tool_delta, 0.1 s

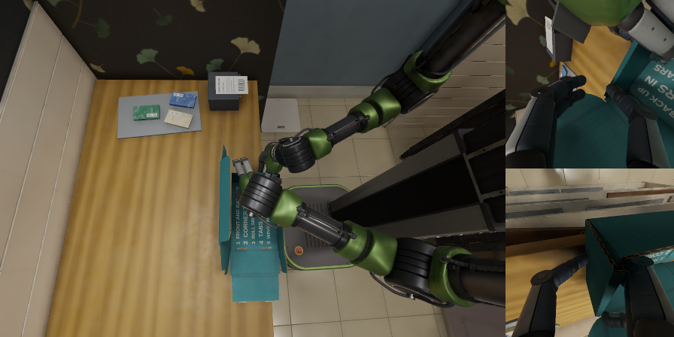R 81 796 249, -28 92 -28, 13 -25 -96, 8, tips 0 -10 142, 12 16 145, -12 15 145. L 12 700 248, -23 61 76, 18 79 -58, 30, tips 0 34 149, 12 -14 146, -12 -13 146. Base. Camera 1675, 6 94 33, 100 -7 0

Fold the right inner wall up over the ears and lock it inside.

R499499498500500500492t500515493i500488495m500484493 L501503500500500500504t500503500i500500500m500500500 B500500500
